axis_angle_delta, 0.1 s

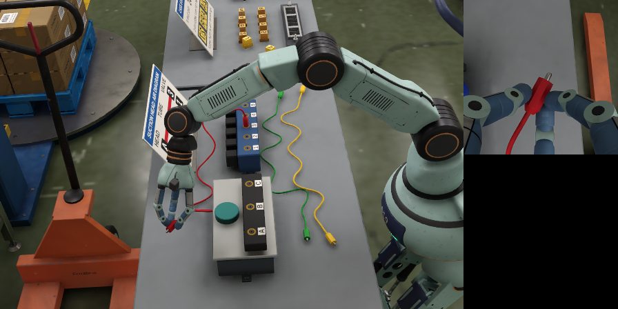R 655 13 140, 29 45 -85, 75 -65 -9, 10, tips 0 -18 149, 7 8 147, -5 8 146. Base. Camera 653 1081 1266, -11 -74 -66, -98 21 -7

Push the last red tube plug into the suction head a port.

position: -0.4 -0.2 0.3; rotation: 0.31 -0.95 -0.04 0.3; gripper: 0.0; thumb: 0.0 2.2 -1.1; index: -0.6 -0.9 -0.5; middle: 0.7 -1.6 -0.8
base: -3.4 -1.5 0.1
